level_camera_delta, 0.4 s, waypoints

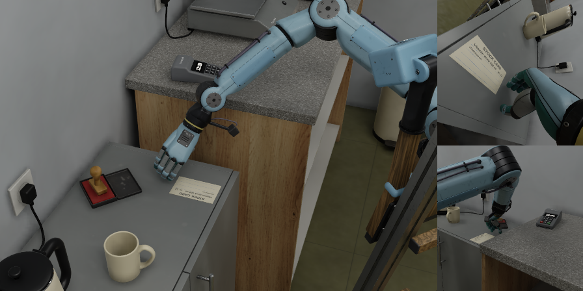R -118 1071 1268, -37 90 22, -36 8 -93, 44, tips 15 17 124, 21 76 126, 5 76 125, -12 77 122, -27 79 110. Camera 1103, 1 61 79, 100 -1 0

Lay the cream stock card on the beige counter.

R525520492500500500501t500500500i500500500m500500500r500500500l500500500
